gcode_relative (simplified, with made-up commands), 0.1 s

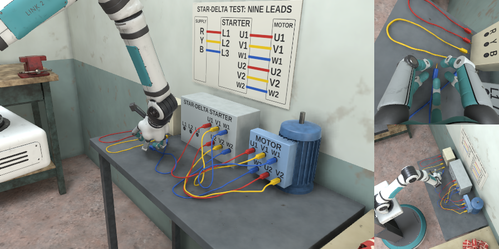R 617 133 46, 29 63 -72, 77 -60 -21, 38, tips 0 -27 146, 25 -8 146, 16 22 147, -16 22 147, -25 -8 147. Base. Camera -56 -674 493, 69 63 -35, 68 -74 0

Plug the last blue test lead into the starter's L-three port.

G91 G1 X0.9 Y-0.3 Z1.7 A-2.1 B0.8 C3.0 S38.0
